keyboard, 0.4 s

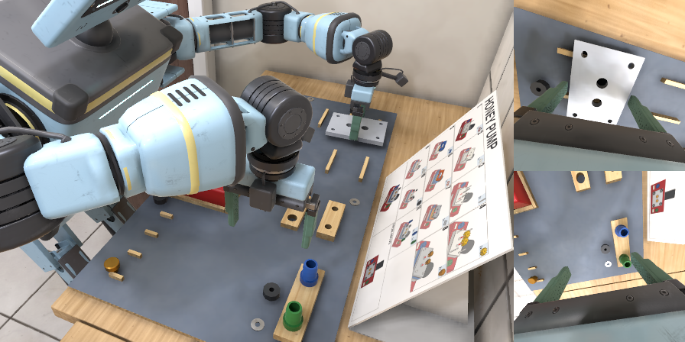R 25 471 453, 0 100 0, 93 0 -37, 110. L 274 583 943, 0 100 0, -33 0 -94, 110. Base. Camera 626, 1 62 78, 100 -1 0

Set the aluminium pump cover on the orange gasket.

L> f7
